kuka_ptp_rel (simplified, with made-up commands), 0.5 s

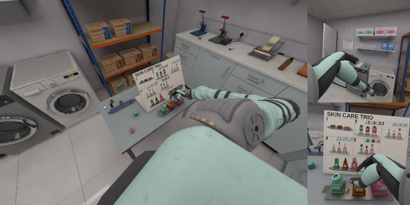R joints -48 61 16 108 107 -21 15, 252 -492 111, 35 54 -76, 84 -54 0, 15, tips 13 20 104, 13 59 105, 6 37 60. L joints -45 55 69 130 117 -44 49, 283 453 471, 65 -61 -46, -76 -51 -40, 81, tips 13 10 103, 18 -89 104, 3 -89 105. Torso joints 411. Base. Head -49 51. Camera 42 -57 657, 41 -47 -78, -75 -66 0

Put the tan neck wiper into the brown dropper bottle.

R: PTP_REL {A1 3.77, A2 -2.18, A3 0.76, A4 11.55, A5 -47.64, A6 -21.68, A7 44.63}
R: SET_middle({middle_x 0.0, middle_y 0.0, middle_z 1.0})
L: PTP_REL {A1 0.04, A2 -0.16, A3 -0.13, A4 0.04, A5 0.00, A6 0.00, A7 -0.16}
